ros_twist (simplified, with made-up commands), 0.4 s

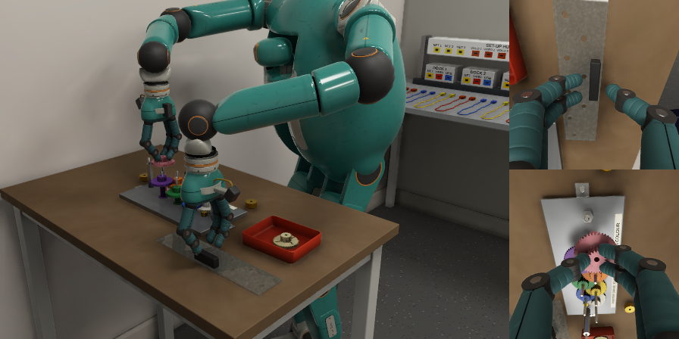R 481 64 109, -1 0 -100, -91 -41 1, 9, tips 0 -13 145, 12 13 147, -12 13 146. L 490 423 49, -1 0 -100, 91 41 -1, 27, tips 0 22 145, 12 -21 147, -12 -22 146. Base. Camera 741 1223 506, -38 -86 -35, -92 40 0

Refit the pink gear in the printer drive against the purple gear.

right_twist: {linear: {x: 0.005, y: 0.002, z: -0.005}, angular: {x: 0.00, y: 0.00, z: 0.00}}
right_gripper: {position: 0.000}
right_thumb: {thumb_x: 0.000, thumb_y: 0.000, thumb_z: 0.000}
right_index: {index_x: 0.000, index_y: 0.000, index_z: 0.000}
right_middle: {middle_x: 0.000, middle_y: 0.000, middle_z: 0.000}
left_twist: {linear: {x: 0.001, y: 0.000, z: -0.058}, angular: {x: 0.00, y: 0.00, z: 0.00}}
left_gripper: {position: 0.027}
left_thumb: {thumb_x: 0.000, thumb_y: 0.000, thumb_z: 0.000}
left_index: {index_x: 0.000, index_y: 0.000, index_z: 0.000}
left_middle: {middle_x: 0.000, middle_y: 0.000, middle_z: 0.000}
cmd_vel: {linear: {x: 0.000, y: 0.000}, angular: {z: 0.000}}
